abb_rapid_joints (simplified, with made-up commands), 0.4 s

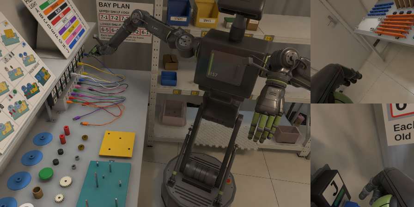R joints 49 111 -122 68 -146 34 22, -47 -916 132, 27 -74 -62, -93 -37 4, 14, tips 15 27 124, 15 68 125, 7 43 74, -10 41 66, -22 39 59. L joints 103 49 -70 115 76 -98 63, 460 177 373, 0 0 -100, -100 0 0, 96, tips 15 12 123, 21 -106 124, 4 -106 125, -13 -107 122, -28 -104 102. Torso joints 457. Base. Camera 1153 124 889, -73 -32 -60, -44 90 6
T_ROB_R: MoveAbsJ [49.0,110.6,-121.9,67.5,-146.1,34.2,22.3], v10, fine, tool0;
T_ROB_R: g_MoveTo 13.9;
T_ROB_R: Set_thumb [15.1,26.7,123.9];
T_ROB_R: Set_index [15.0,67.7,125.3];
T_ROB_R: Set_middle [6.6,43.5,73.6];
T_ROB_R: Set_ring [-9.6,40.6,65.7];
T_ROB_R: Set_little [-21.5,39.2,59.4];
T_ROB_L: MoveAbsJ [102.8,48.6,-70.3,115.4,76.2,-97.6,63.2], v10, fine, tool0;
T_ROB_L: g_MoveTo 96.0;
T_ROB_L: Set_thumb [15.1,12.0,123.1];
T_ROB_L: Set_index [21.1,-105.6,124.2];
T_ROB_L: Set_middle [4.0,-106.2,125.3];
T_ROB_L: Set_ring [-12.5,-106.9,121.5];
T_ROB_L: Set_little [-28.1,-104.4,102.2];
Set_torso [456.8];
Set_base [0.0,0.0,0.0];

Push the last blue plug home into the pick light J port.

T_ROB_R: MoveAbsJ [48.5,108.3,-121.9,63.8,-142.9,32.7,20.1], v40, fine, tool0;
T_ROB_R: g_MoveTo 14.2;
T_ROB_R: Set_thumb [15.6,26.6,123.9];
T_ROB_R: Set_index [15.0,67.5,125.1];
T_ROB_R: Set_middle [6.5,43.6,73.6];
T_ROB_R: Set_ring [-9.6,40.6,65.8];
T_ROB_R: Set_little [-21.2,39.3,58.8];
Set_base [0.1,0.0,0.0];
